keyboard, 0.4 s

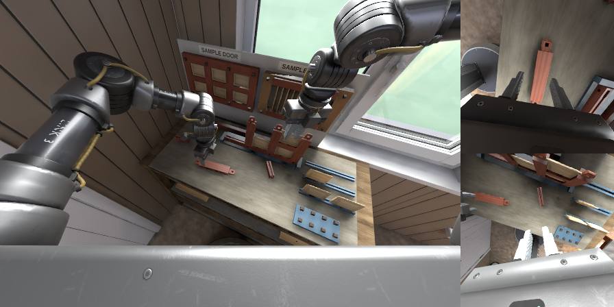R 198 367 337, -7 100 2, 99 6 12, 22. L -112 597 401, -8 100 2, 37 1 93, 53. Base. Head 0 54. Camera 708, 0 81 58, 100 0 0

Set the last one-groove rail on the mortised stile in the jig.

R> d37 r29 s51 k1 e16 l2 L> d9 f33 w9 q2
